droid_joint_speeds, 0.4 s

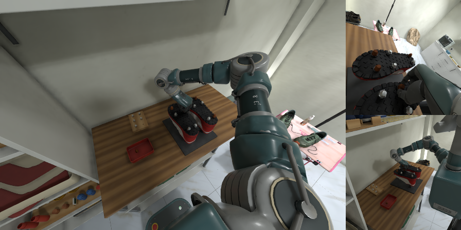R joints 100 50 -116 90 -87 108 -6, 482 -327 194, -1 0 -100, -72 -70 0, 3, tips 16 34 124, 16 60 125, 7 45 63, -10 42 56, -22 42 51. Torso joints 719. Base. Head -30 49. Camera 122 -44 677, 57 -33 -76, -50 -87 0

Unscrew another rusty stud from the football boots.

[0.25, 0.37, -0.27, 0.85, -1.10, -0.50, -1.45, 1.00, 0.000, 0.000, 0.000, 0.000, 0.000, 0.000, 0.000, 0.000, 0.000, 0.000, 0.000, 0.000, 0.000, 0.000, 0.000, 0.003, 0.000, 0.000, 0.000, 0.00, 0.00]
